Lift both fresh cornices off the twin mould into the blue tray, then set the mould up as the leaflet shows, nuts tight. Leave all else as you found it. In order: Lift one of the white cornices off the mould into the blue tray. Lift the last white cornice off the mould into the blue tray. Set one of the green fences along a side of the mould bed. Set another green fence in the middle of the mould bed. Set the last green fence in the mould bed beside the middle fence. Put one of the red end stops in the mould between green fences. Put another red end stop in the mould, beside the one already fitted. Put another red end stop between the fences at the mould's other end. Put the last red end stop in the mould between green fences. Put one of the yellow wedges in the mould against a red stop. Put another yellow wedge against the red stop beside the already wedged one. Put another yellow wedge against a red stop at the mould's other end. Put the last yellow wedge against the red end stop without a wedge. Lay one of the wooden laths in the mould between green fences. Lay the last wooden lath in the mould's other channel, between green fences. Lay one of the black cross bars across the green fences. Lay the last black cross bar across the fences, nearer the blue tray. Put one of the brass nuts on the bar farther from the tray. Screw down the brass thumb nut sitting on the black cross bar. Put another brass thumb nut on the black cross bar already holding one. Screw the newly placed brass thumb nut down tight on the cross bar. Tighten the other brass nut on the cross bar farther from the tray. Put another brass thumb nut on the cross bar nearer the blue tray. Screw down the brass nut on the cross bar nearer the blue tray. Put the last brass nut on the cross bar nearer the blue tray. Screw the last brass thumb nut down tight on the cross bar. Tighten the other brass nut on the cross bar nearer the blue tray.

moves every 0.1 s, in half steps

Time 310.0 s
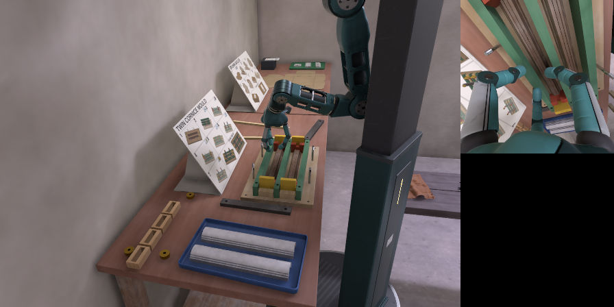C528 R531646533498600497529498404041t500469652i520512653m472516652e601602516

R492502550501540498500
R493502553499540497500
R492502555501540498500
R491502556501540498500
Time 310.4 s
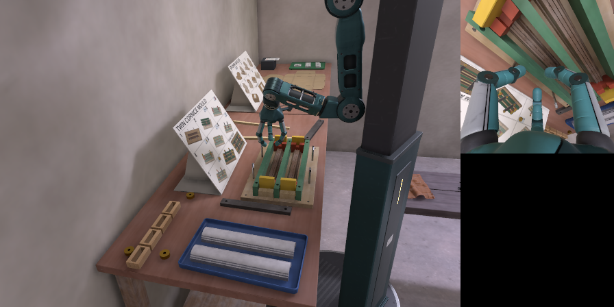C528 R530647546498600497497497400041t500469652i520512653m472516652e592604514

R491502556501540498500
R492502559501540498500
R493502562501540498500
R492504563501540498500
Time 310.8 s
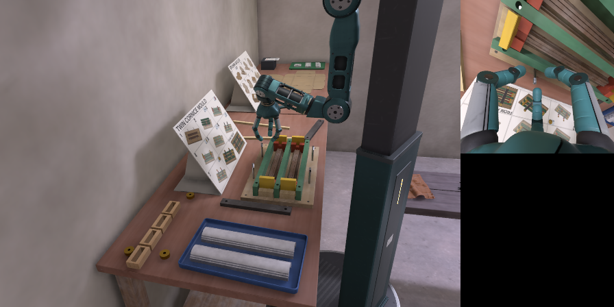C528 R528647556498600497472497404041t500469652i520512653m472516652e582605517

R491506565501540498500
R491512567501540498500
R490518569501540498500
R490526571501542498500
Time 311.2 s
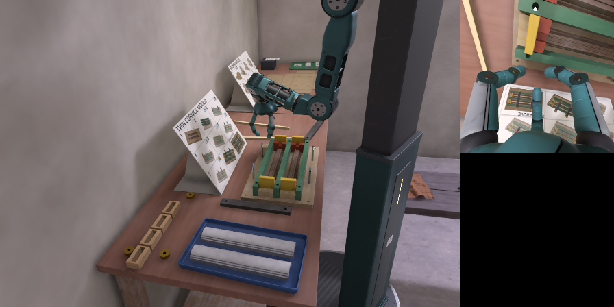C528 R526650572499600498442497418041t500469652i520512653m472516652e571604523

R491532574501542498500
R490534578503540499500
R489534580503540499500
R489534580503540499500
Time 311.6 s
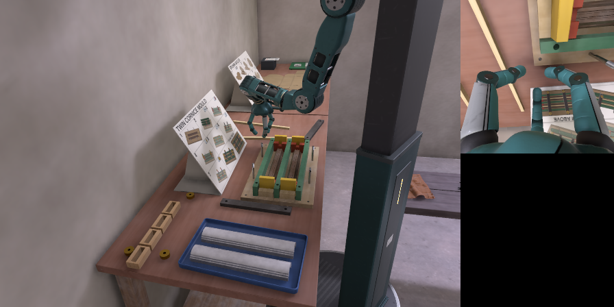C528 R524656585499600499423498436041t500469652i520512653m472516652e561600535

R489536580501540498500
R490536578501536498500
R491530570501532498500
R494522546503522499500
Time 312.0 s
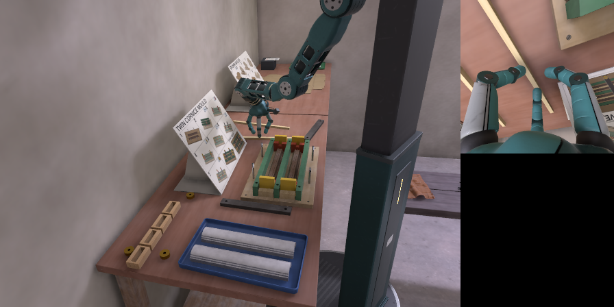C528 R522664604500600499408500462041t500469652i520512653m472516652e550591550

R496512525503514499500
R500506509
hold
hold
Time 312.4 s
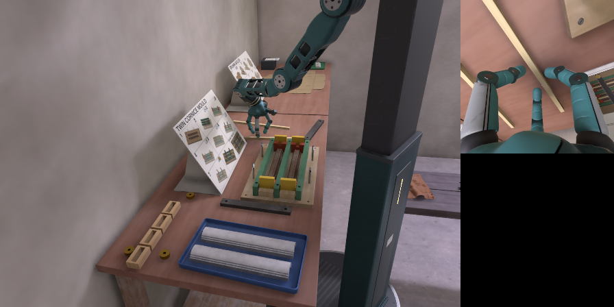C528 R521665607500600500405500468041t500469652i520512653m472516652e547587555

hold
hold
Rt500492500i495497500m494503500
hold
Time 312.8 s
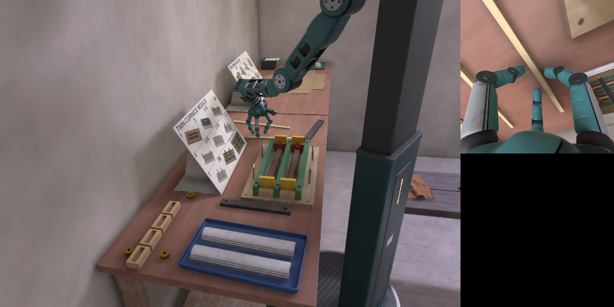C528 R521665607500600500405500467044t500465652i519511653m470517652e547588555

hold
Rt500498500
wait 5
R500502500
R500504500
